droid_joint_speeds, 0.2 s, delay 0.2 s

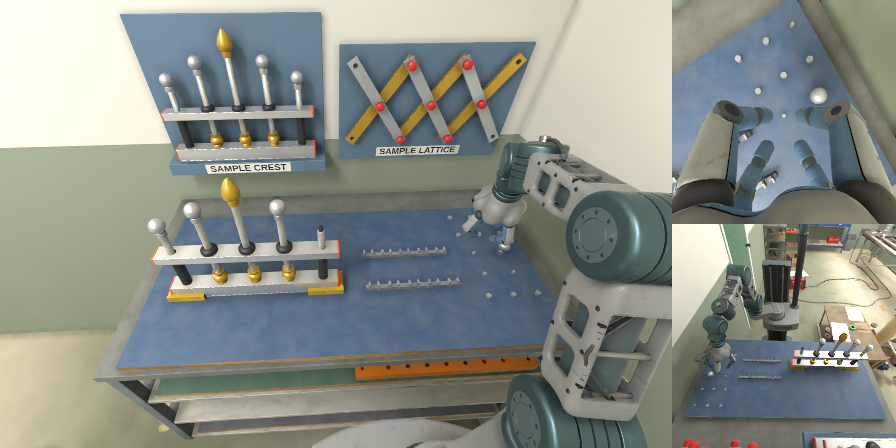R joints 70 -62 16 96 12 49 148, 571 -274 137, 29 -18 -94, -94 -25 -24, 46, tips 0 -32 157, 33 0 158, 0 32 157, -33 0 157. Torso joints 586. Base. Head -4 43. Camera 23 158 684, 73 -5 -68, -6 -100 0

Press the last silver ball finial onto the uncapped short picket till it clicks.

[0.07, 0.22, 0.21, -0.09, -0.16, -0.13, -0.16, 0.71, 0.000, 0.000, 0.000, 0.000, 0.000, 0.000, 0.000, 0.000, 0.000, 0.000, 0.000, 0.000, 0.000, 0.000, 0.000, 0.00, 0.00, 0.00]
